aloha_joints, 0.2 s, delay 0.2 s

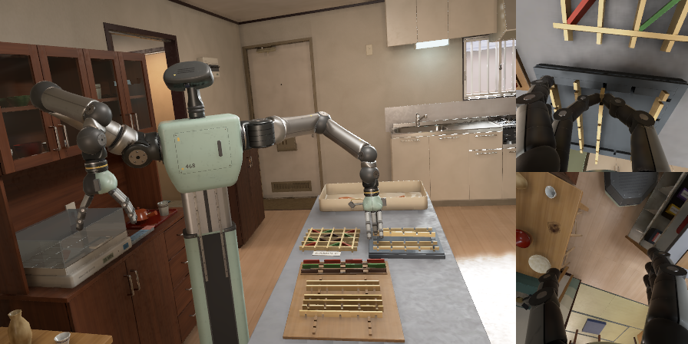R joints -23 134 31 119 -68 34 57, 445 -326 357, 0 0 -100, 0 100 0, 126, tips 0 -75 145, 23 74 147, 0 74 147, -23 74 147. L joints 87 120 -115 103 -56 -1 42, 195 645 61, 14 -1 -99, -86 49 -12, 0, tips 0 9 144, 23 -77 145, 0 -8 145, -23 -86 142. Torso joints 829. Base. Camera 1659 -128 687, -96 20 -20, 23 97 -11
[1.527, 2.098, -2.002, 1.799, -0.981, -0.026, 0.732, 0.00, 0.000, 0.009, 0.144, 0.023, -0.077, 0.145, 0.000, -0.008, 0.145, -0.023, -0.086, 0.142, -0.403, 2.336, 0.536, 2.085, -1.186, 0.590, 0.993, 1.00, 0.000, -0.075, 0.145, 0.023, 0.074, 0.147, 0.000, 0.074, 0.147, -0.023, 0.074, 0.147, 0.829, 0.000, 0.000, 0.000]

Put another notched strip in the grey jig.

[1.529, 2.092, -2.018, 1.795, -0.966, -0.029, 0.732, 0.00, 0.000, -0.008, 0.136, 0.023, -0.078, 0.145, 0.000, 0.020, 0.129, -0.023, -0.086, 0.142, -0.403, 2.336, 0.536, 2.085, -1.186, 0.590, 0.993, 1.00, 0.000, -0.075, 0.145, 0.023, 0.074, 0.147, 0.000, 0.074, 0.147, -0.023, 0.074, 0.147, 0.829, 0.000, 0.000, 0.000]
